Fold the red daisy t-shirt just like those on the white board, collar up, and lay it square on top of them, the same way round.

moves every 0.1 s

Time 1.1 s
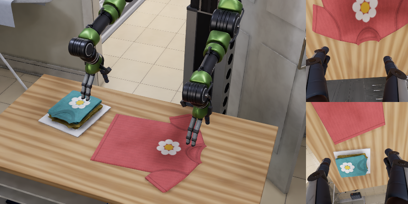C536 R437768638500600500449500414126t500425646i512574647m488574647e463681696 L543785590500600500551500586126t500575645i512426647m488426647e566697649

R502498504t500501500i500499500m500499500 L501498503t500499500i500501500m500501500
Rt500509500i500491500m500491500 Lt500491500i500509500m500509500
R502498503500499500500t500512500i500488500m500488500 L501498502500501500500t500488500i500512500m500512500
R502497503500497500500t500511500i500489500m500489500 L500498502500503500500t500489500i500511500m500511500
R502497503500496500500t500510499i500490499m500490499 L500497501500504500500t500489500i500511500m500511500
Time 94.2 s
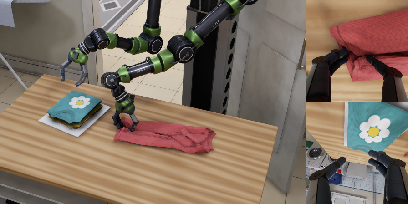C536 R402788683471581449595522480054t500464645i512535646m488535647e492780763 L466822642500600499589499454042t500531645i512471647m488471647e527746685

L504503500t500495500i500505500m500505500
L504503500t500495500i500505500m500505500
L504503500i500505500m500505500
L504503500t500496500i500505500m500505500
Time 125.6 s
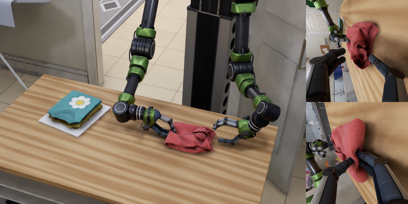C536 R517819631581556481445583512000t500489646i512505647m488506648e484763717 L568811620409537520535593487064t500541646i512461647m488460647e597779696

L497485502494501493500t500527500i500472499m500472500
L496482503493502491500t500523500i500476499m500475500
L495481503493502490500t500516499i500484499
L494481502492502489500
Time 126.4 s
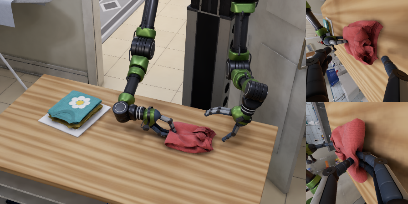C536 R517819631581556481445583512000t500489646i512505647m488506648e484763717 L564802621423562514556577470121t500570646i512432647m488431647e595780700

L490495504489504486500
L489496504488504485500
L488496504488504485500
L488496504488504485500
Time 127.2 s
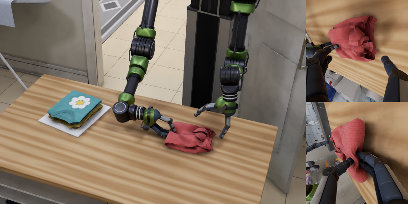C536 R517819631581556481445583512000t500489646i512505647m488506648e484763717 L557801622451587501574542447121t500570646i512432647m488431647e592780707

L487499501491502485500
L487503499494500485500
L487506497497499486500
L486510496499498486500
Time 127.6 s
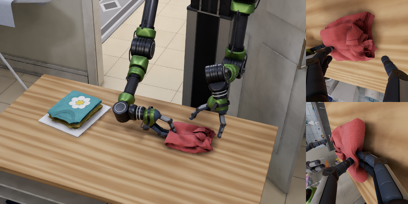C536 R517819631581556481445583512000t500489646i512505647m488506648e484763717 L553803621466594495579526445121t500570646i512432647m488431647e591780706

L486513495499497486500
L487516496499497486500
L490517497500497486500
L493518500501496488500
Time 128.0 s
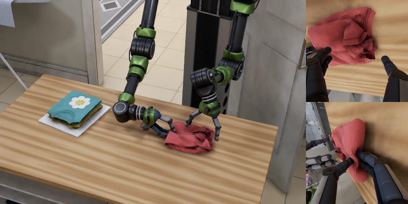C536 R517819631581556481445583512000t500489646i512505647m488506648e484763717 L549808619482598494584512447121t500570646i512432647m488431647e587780702

L495518501502495490500
L498518502502495493500
L499517503502495495500
L500515503502496496500
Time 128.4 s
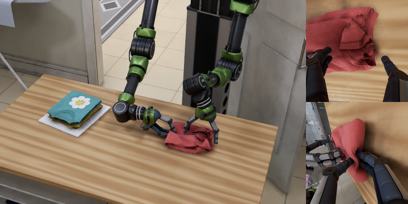C536 R517819631581556481445583512000t500489646i512505647m488506648e484763717 L548814620491599496588506453121t500570646i512432647m488431647e585779700

L500512503501497497500
L501508503501498497500
L501505502
L502503501
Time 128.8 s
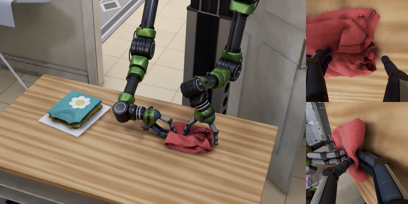C536 R517819631581556481445583512000t500489646i512505647m488506648e484763717 L549817620494600497589504455121t500570646i512432647m488431647e584779700

L504501500
L509500499
L513500498
L516500498
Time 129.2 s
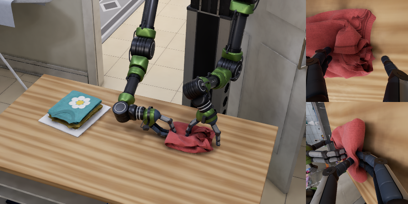C536 R517819631581556481446583512000t500489646i512505647m488506648e484763717 L552818620494600497589504455121t500570646i512432647m488431647e585779700

L518500497
L519500497
L520500496
L520499496
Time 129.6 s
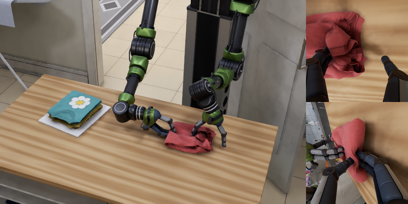C536 R517819631581556481445583512000t500489646i512505647m488506648e484763717 L558818618494600497589504455121t500570646i512432647m488431647e587779702

L519499496
L518499497
L517500497
L514500498
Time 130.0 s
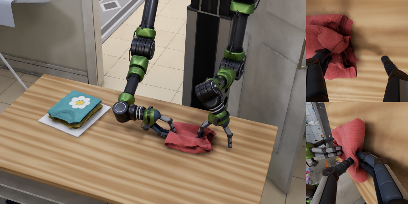C536 R517819631581556481445583512000t500489646i512505647m488506648e484763717 L564818617494600497589504455121t500570646i512432647m488431647e588780702

L510500499
L505499500
hold
hold
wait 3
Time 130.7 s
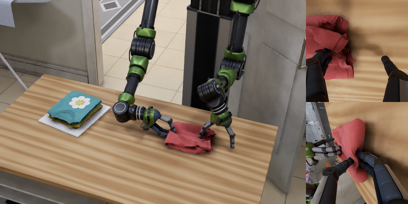C536 R517819631581556481445583512000t500489646i512505647m488506648e484763717 L566818617494600497589504455121t500570646i512432647m488431647e589780703

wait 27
L503500501
L506501500
L512502499
L517502498
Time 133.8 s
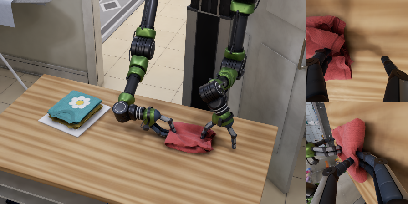C536 R517819631581556481445583512000t500489646i512505647m488506648e484763717 L568819616494600497589504455121t500570646i512432647m488431647e589780703

L523502497
L526501497
L528500496500500502500
L528499495501500503500
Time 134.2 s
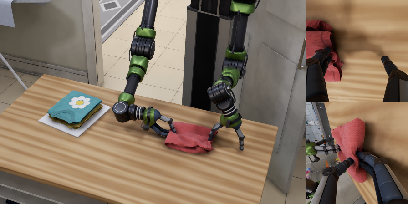C536 R517819631581556481445583512000t500489646i512505647m488506648e484763717 L577819615493600498589506455121t500570646i512432647m488431647e591780705

L526497496501500504500
L523495497501500505500
L520492500500501506500
L518490502499501506500
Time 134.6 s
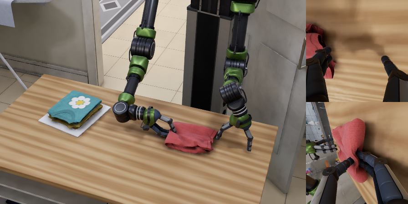C536 R517819631581556481445583512000t500489646i512505647m488506648e484763717 L584818614486599499588512455121t500570646i512432647m488431647e592780705

L516489504499501507500
L515487505499501507500
L515485505500502507500
L514483506500502507500
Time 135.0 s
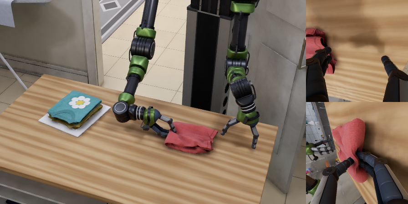C536 R517819631581556481445583512000t500489646i512505647m488506648e484763717 L589813615478598498586518453121t500570646i512432647m488431647e593780707

L514481507499502507500
L513480508499501507500
L512477509499501507500
L511476509500501507500
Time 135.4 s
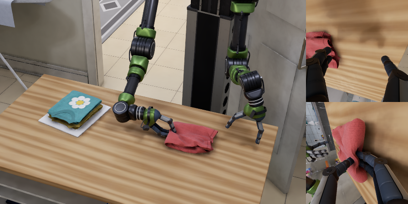C536 R517819631581556481445583512000t500489646i512505647m488506648e484763717 L593807617470595497584525451121t500570646i512432647m488431647e594780708

L509477509500501506500
L508480508500501505500
L505484507
L503489505500501502500
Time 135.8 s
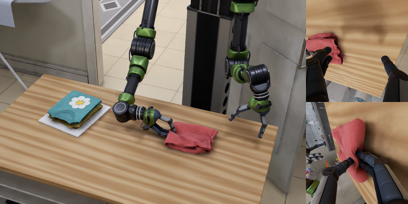C536 R517819631581556481445583512000t500489646i512505647m488506648e484763717 L595800620465594498582529451121t500570646i512432647m488431647e595780708

L501494503
L501497502
hold
hold
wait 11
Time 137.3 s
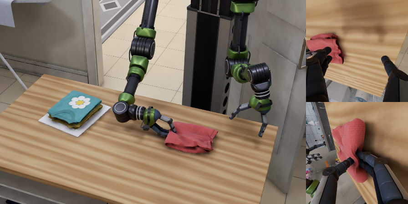C536 R517819631581556481445583512000t500489646i512505647m488506648e484763717 L596799620464593498581530450121t500570646i512432647m488431647e595780707

R500497501500500502500
R501495501501500504500
R501492501502500508500
R502489501503500512500
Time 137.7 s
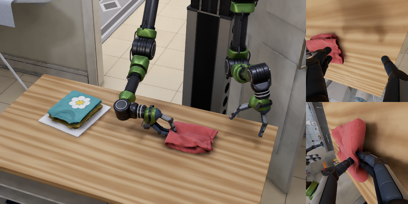C536 R517818631577561482441579513000t500489646i512505647m488506648e485764719 L596799620464593498581530450121t500570646i512432647m488431647e595780707

R502486501504500516500
R503484501504501518500
R504483500504501518500
R504484500504501519500
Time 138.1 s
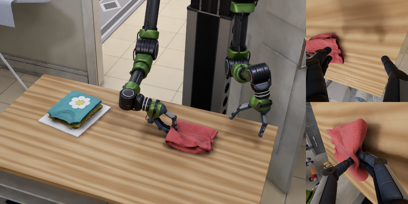C536 R518814631563576485426565517000t500489645i512505647m488506648e488768725 L596799620464593498581530450121t500570646i512432647m488431647e595780707

R504483500504500518500
R505483500505500518500
R505483500505500518500
R506483500505500518500
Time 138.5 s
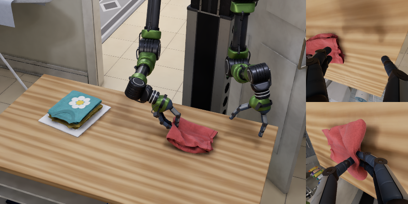C536 R519809630546588489414547520000t500490645i512505647m488506648e492769726 L596799620464593498581530450121t500570646i512432647m488431647e595780707

R507483500504500518500
R508483499504500518500
R508484499504500517500
R507485499504501516500
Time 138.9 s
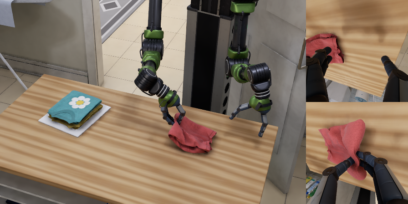C536 R522804630527596493406527522000t500490645i512505647m488506648e495768723 L596799620464593498581530450121t500570646i512432647m488431647e595780707

R505488500503501512500
R504492501502500509500
hold
hold
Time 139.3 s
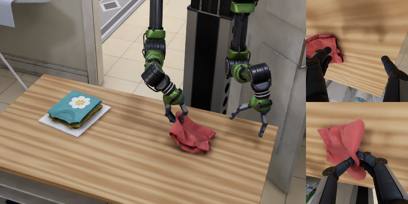C536 R523802630517598495404517522000t500490645i512505647m488506648e498767721 L596799620464593498581530450121t500570646i512432647m488431647e595780707

hold
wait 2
R500498501
R500496501e500496499 L499496501e500497500
R500491501e500491499 L499491501e500492500
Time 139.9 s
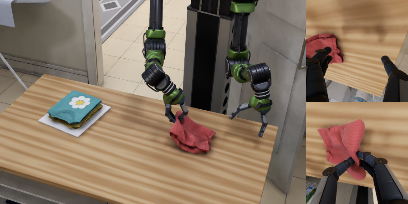C536 R523801630517599496404517522000t500490645i512505647m488506648e498766721 L596799620464593498581530450121t500570646i512432647m488431647e595780707

R500485501e500485499 L500484501e500485500
R499478502e500478499 L500478502e500479500
R499472502e500474499 L500472502e500475499
R499466502e500472498 L500466502e500473497
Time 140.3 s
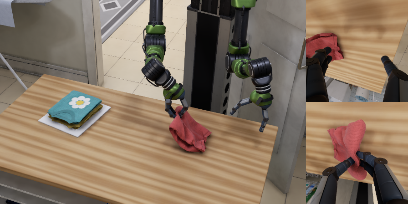C536 R523794630517599496404517522000t500490645i512505647m488506648e498760721 L596792620464593498581530450121t500570646i512432647m488431647e595774707

R500467501e500472498 L500467501e500473497
R500470501e500472498 L500470501e500473498
R500472501e500472499 L499473501e500473500
R500472501e500472499 L499472501e500473500
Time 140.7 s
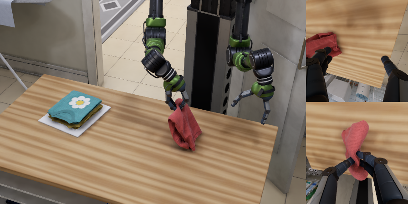C536 R523784630517599496404517522000t500490645i512505647m488506648e498751721 L596782620464593498581530450121t500570646i512432647m488431647e595765707

R500471502e500472499 L499471501e500473500
R500471502e500472499 L500471501e500473499
R499471502e500472499 L500471501e500473499
R499473501e500472499 L500473502e500473500
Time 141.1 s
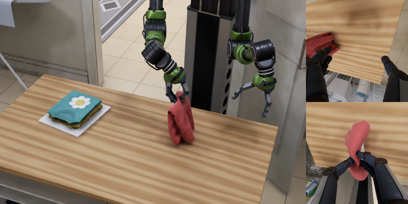C536 R523774630517599496404517522000t500490645i512505647m488506648e498742721 L596772620464593498581530450121t500570646i512432647m488431647e595756706

R499473501e500472499 L500473502e500473500
R500473501e500472499 L500473502e500473500
R500471502e500472499 L500471501e500473499
R500472502e500472499 L500472501e500473500
